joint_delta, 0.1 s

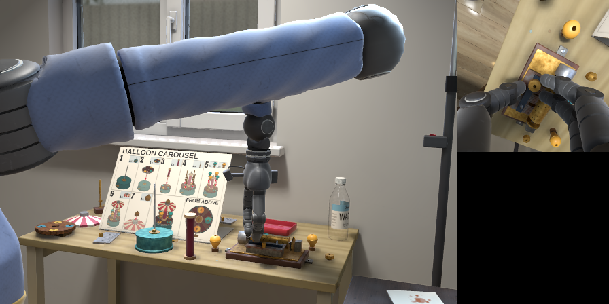R joints 110 47 -114 105 -77 10 116, 757 -320 74, 1 1 -100, 87 50 1, 22, tips 0 -23 177, 15 21 178, -15 22 178. Torso joints 454. Camera -418 -803 446, 89 43 -14, 43 -90 2

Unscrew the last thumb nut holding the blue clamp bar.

R485503523500485491734501t500500500i500499500m500500500
